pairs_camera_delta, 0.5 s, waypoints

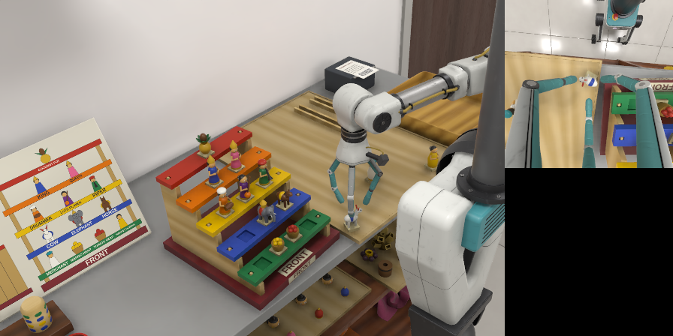R 254 92 1469, 9 81 57, -95 24 -19, 55, tips 0 -34 199, 29 17 199, -29 17 199. Base. Camera 1028, -9 -81 -57

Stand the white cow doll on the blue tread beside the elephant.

position x=+5 y=+33 z=+22 rotation rx=-0.1 ry=+0.0 rz=+0.0 thumb thumb_x=+0 thumb_y=+0 thumb_z=+0 index index_x=+0 index_y=+0 index_z=+0 middle middle_x=+0 middle_y=+0 middle_z=+0 | base forward=+0 left=+0 turn_left=+0.0
